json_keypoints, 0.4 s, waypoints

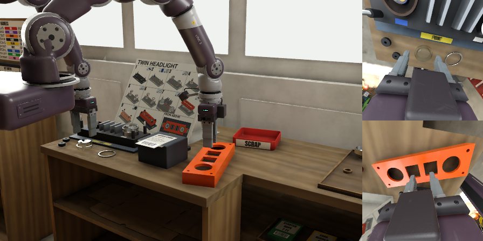R 403 -470 85, 0 0 -100, -100 -9 0, 36. L 411 -1 61, 1 -1 -100, -16 -99 0, 67. Base. Camera -673 -852 470, 88 39 -27, 40 -92 -1
{"right": {"points": [402.5, -469.7, 205.0, 430.9, -467.5, 85.1, 374.8, -472.4, 84.9]}, "left": {"points": [410.2, -0.3, 181.4, 404.5, -43.9, 61.6, 418.0, 41.8, 61.2]}, "base": [0.0, 0.0, 0.000]}

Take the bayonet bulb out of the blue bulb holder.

{"right": {"points": [402.7, -469.6, 205.0, 431.2, -467.4, 85.1, 375.1, -472.3, 84.9]}, "left": {"points": [516.7, 34.3, 239.3, 510.6, -9.0, 119.5, 524.1, 76.7, 119.2]}, "base": [-0.1, 0.0, 0.000]}
